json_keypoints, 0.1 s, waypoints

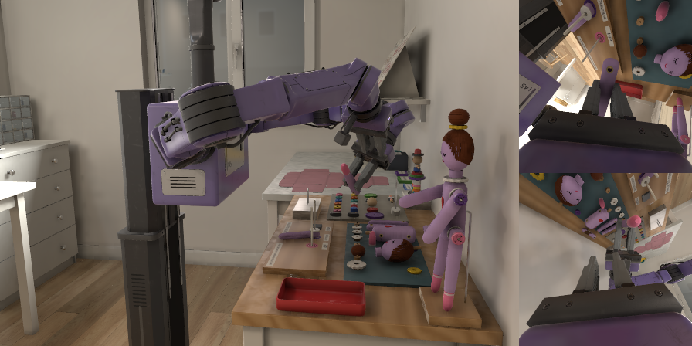R 484 -99 284, 17 68 -71, -92 37 13, 27. L 438 -19 184, -51 -43 -75, 84 -45 -31, 22. Base. Camera 451 -1228 438, -20 96 -19, 98 20 -2
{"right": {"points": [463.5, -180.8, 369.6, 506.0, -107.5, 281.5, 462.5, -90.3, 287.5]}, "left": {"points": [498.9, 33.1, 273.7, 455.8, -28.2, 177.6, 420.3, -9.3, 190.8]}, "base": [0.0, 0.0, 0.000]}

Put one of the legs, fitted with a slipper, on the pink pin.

{"right": {"points": [477.5, -188.6, 306.8, 520.7, -114.9, 219.2, 477.2, -97.5, 225.1]}, "left": {"points": [413.5, -32.1, 282.9, 385.1, -57.0, 168.6, 366.3, -51.7, 173.9]}}
